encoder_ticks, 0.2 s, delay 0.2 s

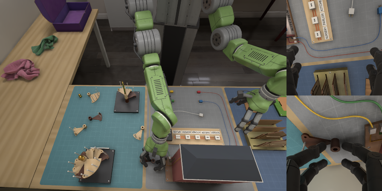R joints -25 36 17 22 -4 -59 -34, 699 14 28, 50 -6 -87, 11 99 0, 27, tips 18 -22 147, 18 22 147, -18 21 146, -18 -22 146. L joints 30 -22 65 68 139 139 101, 438 348 139, 13 -16 -98, -99 -1 -13, 126, tips 18 74 147, 18 -74 147, -18 -74 147, -18 74 147. Torso joints 762. Base. Camera 794 17 734, -52 -15 -84, -23 97 -3
1768,2462,2237,2301,2002,1377,1663,27,18,-22,147,18,22,147,-18,21,146,-18,-22,146,2394,1793,2787,2823,3633,3625,3193,126,18,74,147,18,-74,147,-18,-74,147,-18,74,147,762,0,0,2048

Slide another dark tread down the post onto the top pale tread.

1767,2482,2219,2291,1997,1386,1665,28,18,-23,147,18,21,147,-18,21,146,-18,-21,146,2394,1793,2787,2822,3633,3625,3193,126,18,74,147,18,-74,147,-18,-74,147,-18,74,147,762,0,0,2048
